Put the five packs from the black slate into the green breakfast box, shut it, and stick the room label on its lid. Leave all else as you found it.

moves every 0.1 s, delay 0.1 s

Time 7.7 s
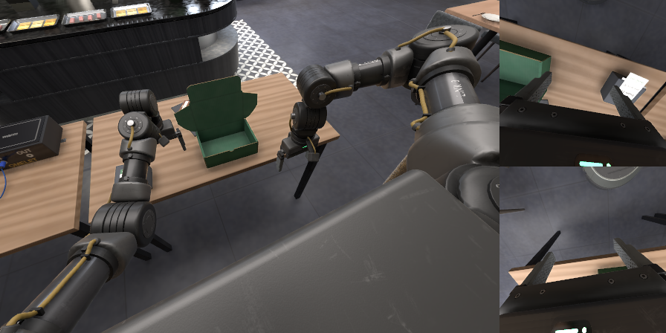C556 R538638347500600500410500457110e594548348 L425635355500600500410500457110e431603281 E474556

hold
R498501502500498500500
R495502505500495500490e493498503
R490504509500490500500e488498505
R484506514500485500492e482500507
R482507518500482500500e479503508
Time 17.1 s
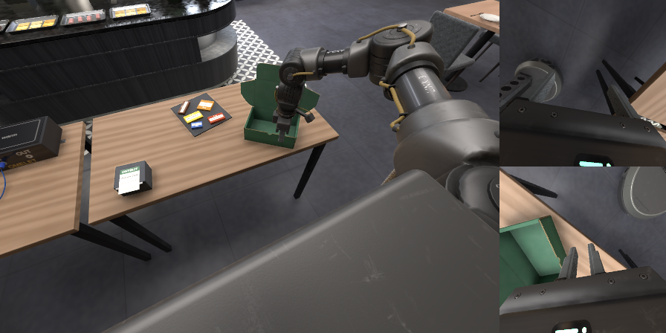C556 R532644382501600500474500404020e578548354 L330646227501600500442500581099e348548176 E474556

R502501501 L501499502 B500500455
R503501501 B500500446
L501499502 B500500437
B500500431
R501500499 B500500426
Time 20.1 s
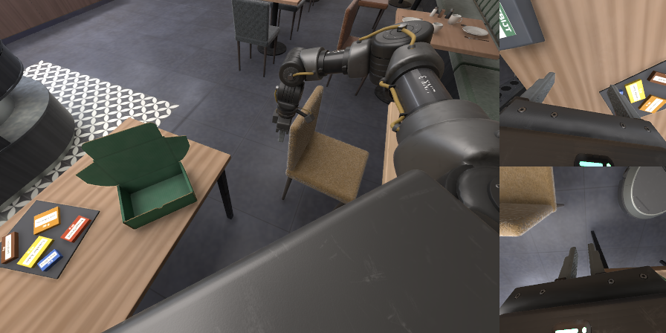C556 R532645382500600500473500404020e577548356 L330646227501600500442500581099e347548178 E474556

B559500496
B553500495
B545500496
B537500497
B529500497
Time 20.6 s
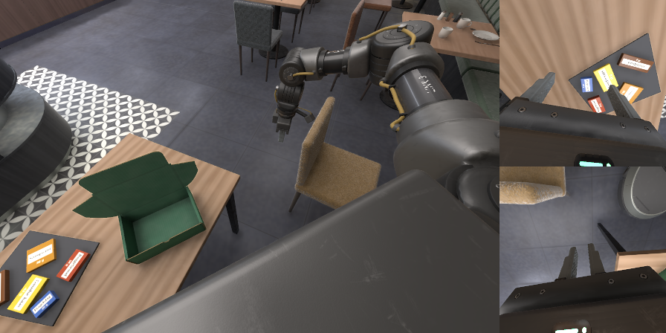C556 R532645382500600500473500404020e578548354 L331646226501600500442501581099e348548177 E474556

B520500498
B510500499
hold
hold
hold
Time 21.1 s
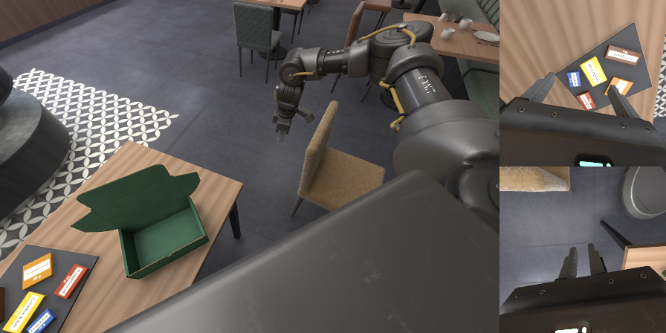C556 R532645382500600500474500404020e579548353 L330646227501600500442500581099e348548176 E474556

hold
hold
hold
hold
hold
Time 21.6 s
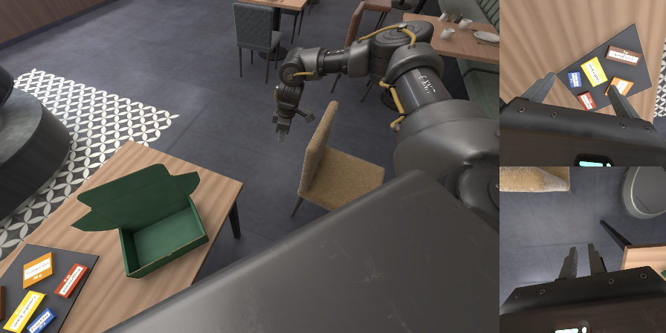C556 R532644382500600500474500404020e579548353 L330646227501600500442500581099e348548176 E474556

E503500
E520501
E549502
E584504
E613505
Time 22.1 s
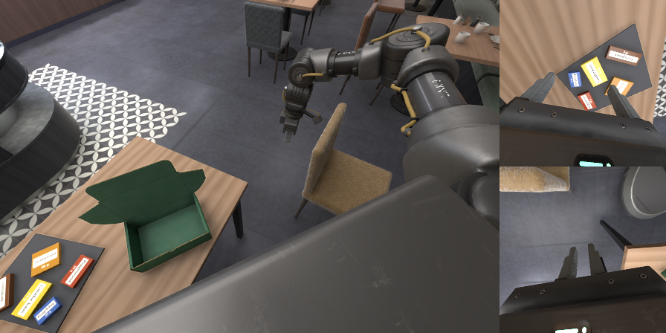C556 R550644378500600500463500407020e592548344 L331646246501600500452500587099e343548194 E481556

E630505
E632505
E619505
E590504
E554503
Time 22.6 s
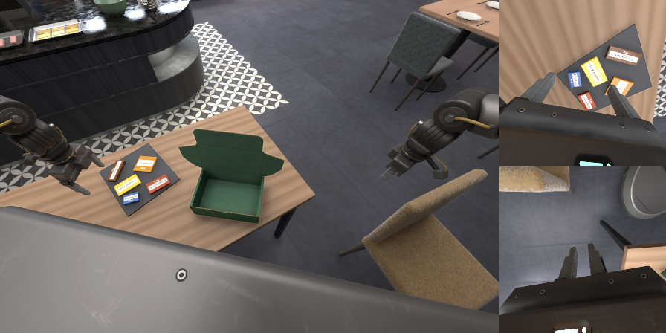C557 R629644316500600500414500449020e643548263 L376645346501600500515500599099e353548297 E518558

hold
hold
hold
hold
hold
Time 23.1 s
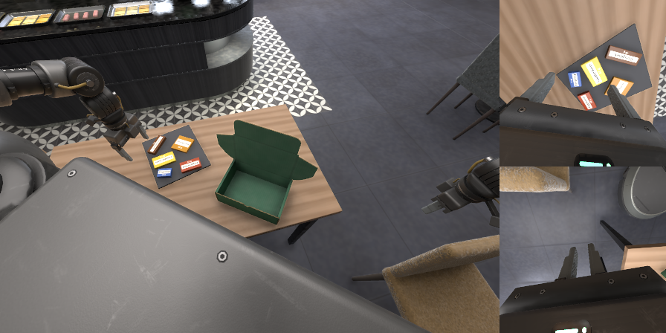C558 R640644298500600500408500461020e646547244 L393645361500600500528500596099e364547316 E526558

hold
L502503502500497500500
L504507504500494500495
L506513506500489500500
L507517508500485500492
L508519509500482500500
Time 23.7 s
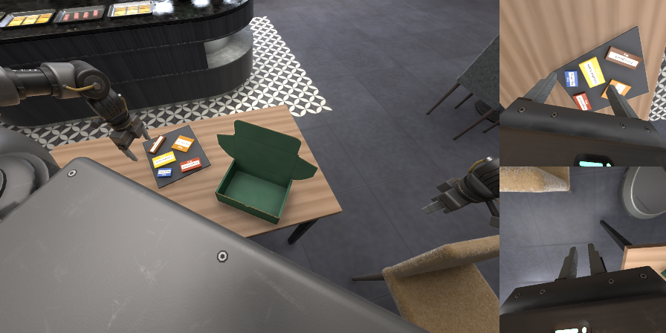C558 R640644298500600500408500461020e646547244 L395650363501600500514500599091e367548320 E526558

L509519509500482500495
L509519508500482500500
L509519509501482500496
L509520509501482500500
L509520509500482500494
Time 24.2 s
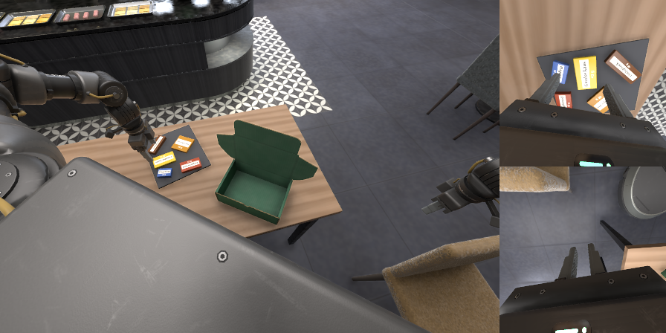C558 R640644298500600500408500461020e646547244 L400661368500600500481500598082e374552328 E526558

L509519509500483500500
L508518508500484500500
L506514506500487500500
L504509504500491500500
L502504502501495500500
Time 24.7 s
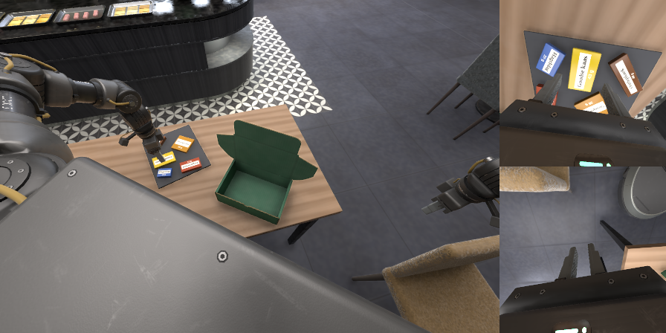C558 R640644298500600500408500461020e646547244 L403669372500600500456500590076e380556334 E526558

hold
hold
hold
L499505499500501500500
L497511498e504502503
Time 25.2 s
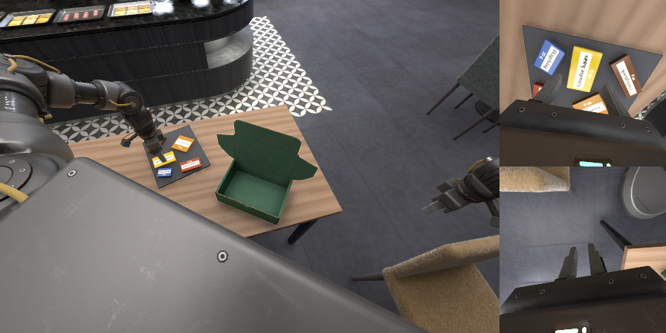C558 R640644298500600500408500461020e646547244 L404669372500600501455500589076e380557334 E526558

L496518497499501500500
L497522498
L498522499
L499516500
L500508500
